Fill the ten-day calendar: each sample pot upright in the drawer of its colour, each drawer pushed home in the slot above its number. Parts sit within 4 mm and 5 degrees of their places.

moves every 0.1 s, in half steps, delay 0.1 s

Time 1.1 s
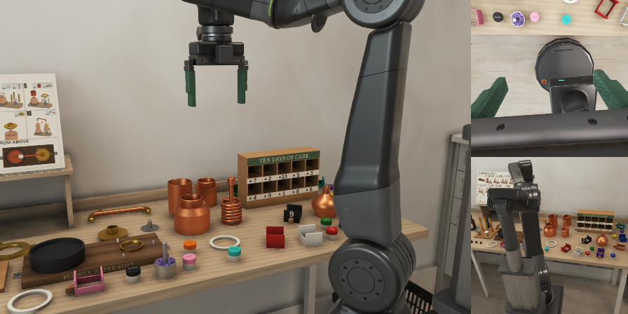C513 R491525476500600500587500550110e556477411

hold
B503497499
B510490497
B521481493
R503500507 B531472490
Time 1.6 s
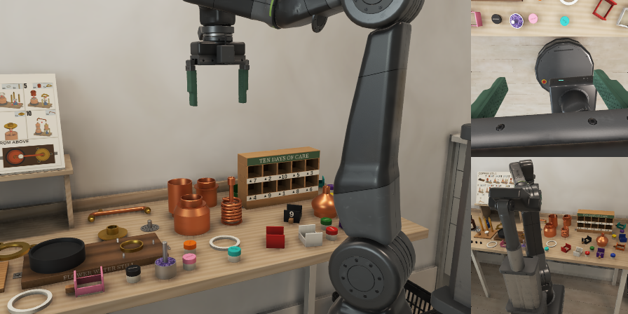C513 R492525479500600500587500549110e557477413

B538465488
B543459486
B545457485
R502500501 B545457485
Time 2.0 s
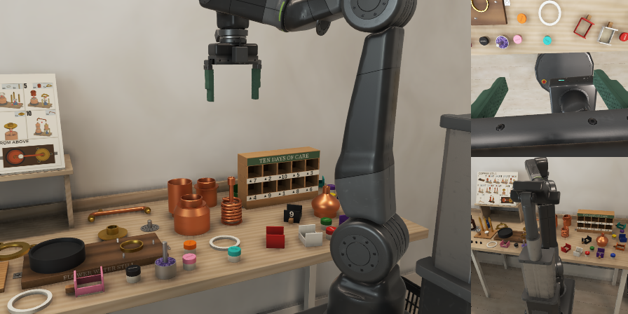C513 R501525504500600500589500546110e562477434

B542460486
B537465487
B530472490
B521480493
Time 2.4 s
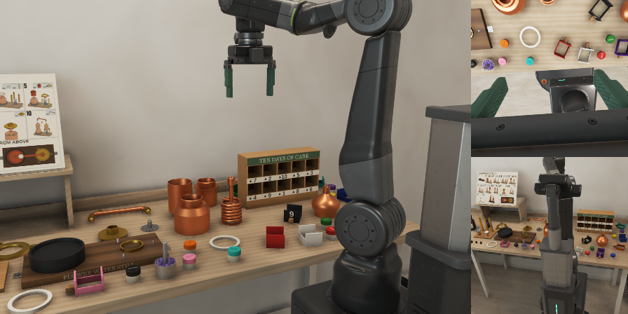C513 R512525533500600500591500542110e571477462

B511490497
hold
hold
hold
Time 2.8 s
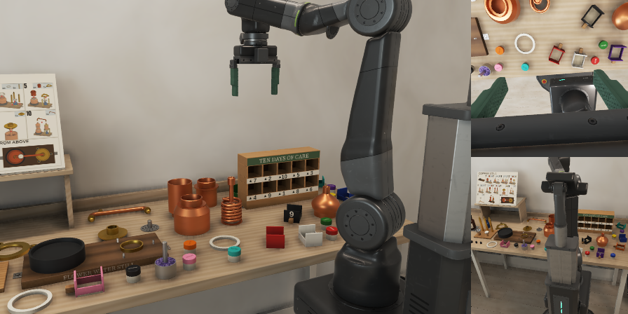C513 R514525536500600500591500542110e573477466

hold
hold
hold
hold
R500506500
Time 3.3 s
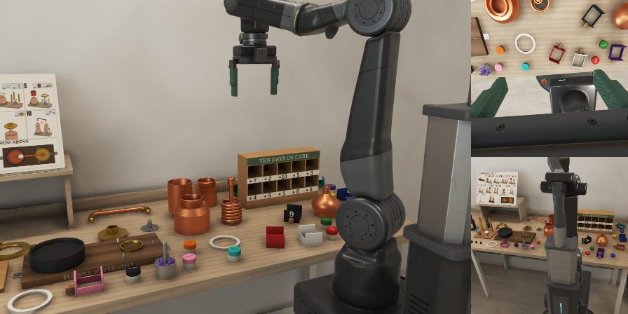C513 R514525536500600500591500541110e572477466

R500518500e500518500
R501536498e500536500
R503546499e501546498
R503548499e500544500
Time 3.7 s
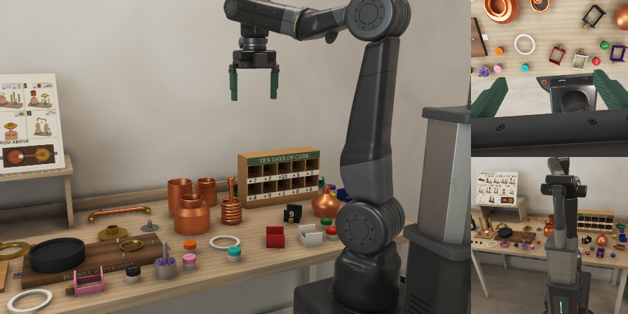C513 R514529536500600500591500541110e572481466

R500544500e500542500
R500532500e499542502
hold
hold
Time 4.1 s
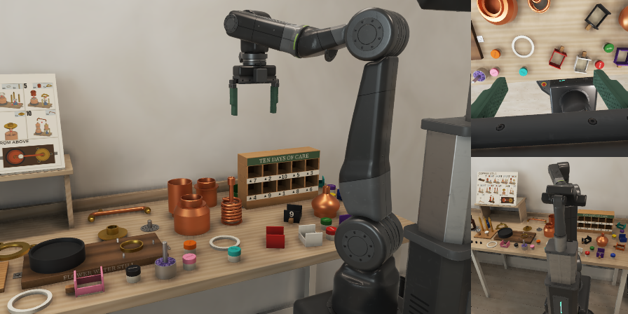C513 R514538536500600500591500542110e572490466

hold
hold
hold
R497500534502492501496
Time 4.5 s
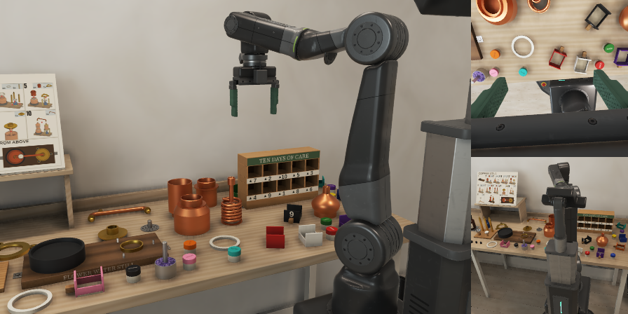C513 R514538536500600500591500542110e572491466

R493500572502484501491
R489502600502476501500
R488502614503468502485
R486500620507462504500
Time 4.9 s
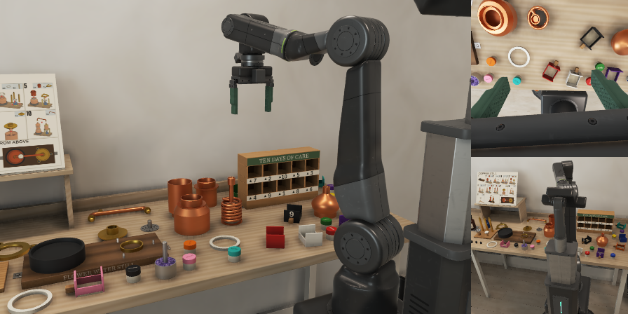C513 R512538552499600501584500554095e565492473

R488500621507458504495
R489502619507454504500
R489508619506450506494
R488516617506448506500
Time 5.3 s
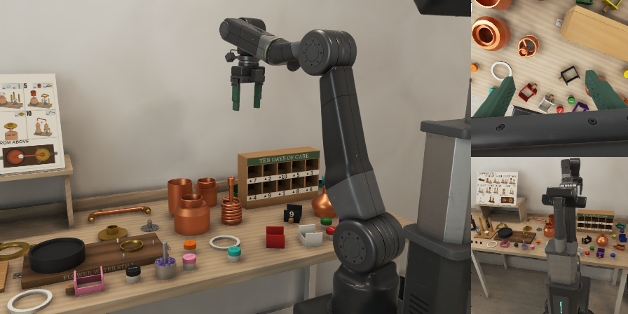C513 R509539578495600504563500578084e553497492

R489526615506448506494
R488540609504446508500
R491556602503446509497
R491572590503446509500
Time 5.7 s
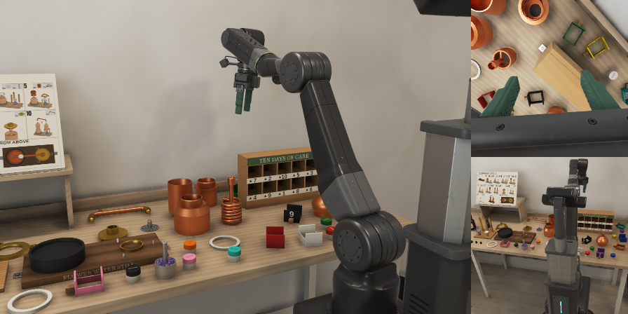C513 R506548605487599502523501597075e543512519

R493584577503446509500
R494596561502448508500
R496606546500450507500
R496610531500452507500
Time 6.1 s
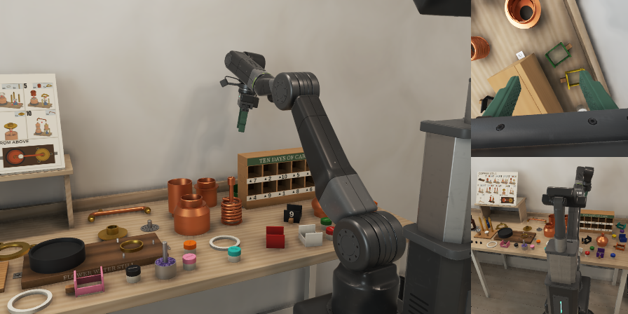C513 R504565618482598497489501599075e541521530

R497610519500454507500
R500606507498460506500
R502602501498466506500
R501598498499470504500
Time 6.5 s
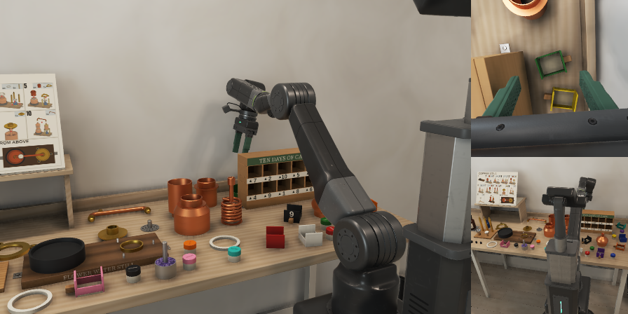C513 R504589622479597490458501591075e541529538

R501592498501474503500
R499578497499480502500
R501560498499488502500
R501534498499494502500
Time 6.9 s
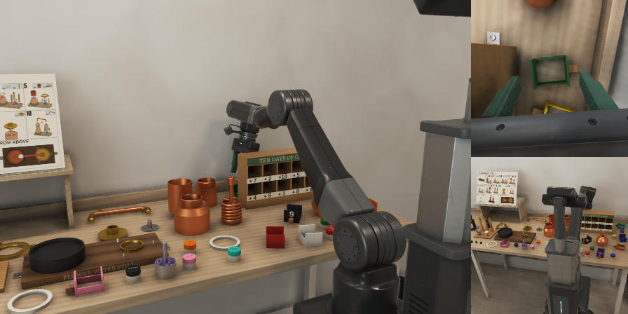C513 R504609622479597485442500582075e539534542

hold
hold
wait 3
R499496497
hold
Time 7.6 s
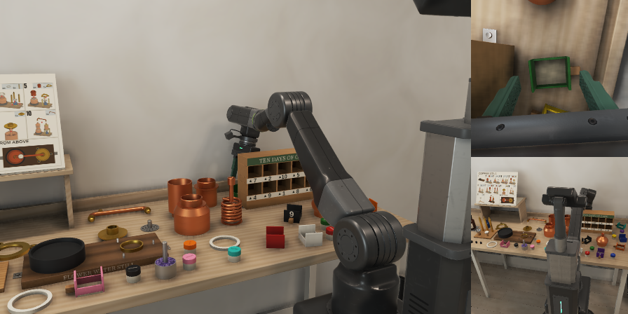C513 R504610622479597484442500581075e539535543

hold
hold
R501526498
R501550498
R501554498
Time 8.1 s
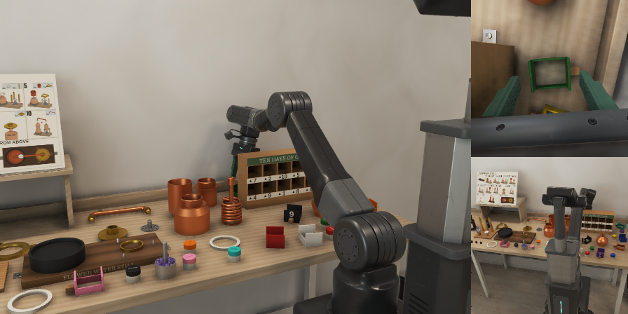C513 R504612622479597485442500581075e539535543

R501536498
R499520497503500499500
R499506497
hold
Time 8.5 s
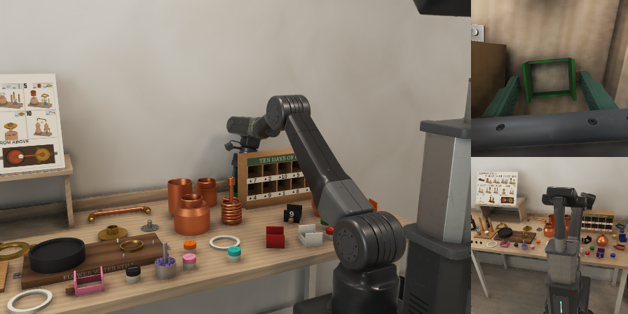C513 R504621622479597485442500581075e538537544

R501498498500500500479
hold
R501498498
hold
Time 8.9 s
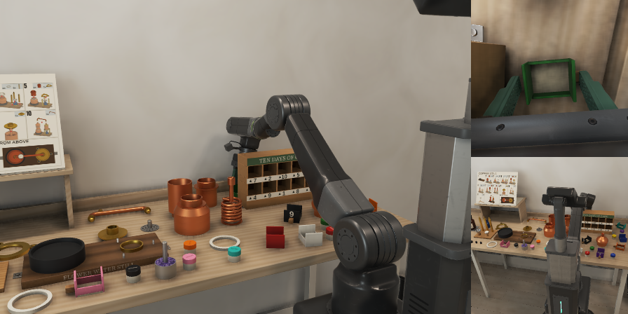C513 R504621622479597485442500581063e538537544

hold
hold
hold
hold
R501472498
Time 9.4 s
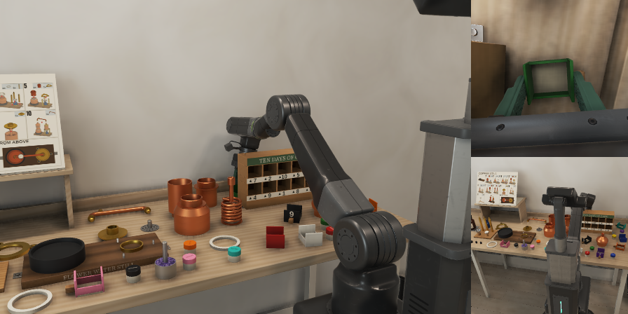C513 R504621622479597485442500581057e538537544

R501446498
R501428498
R501424498
R501424498
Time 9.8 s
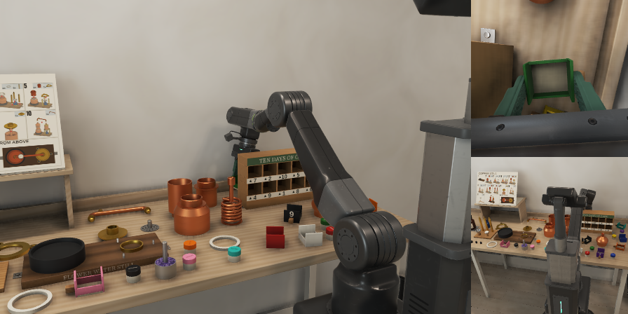C513 R504608622479597485442500581057e539534542

R499426497
R499436497
R501450498
R501474498
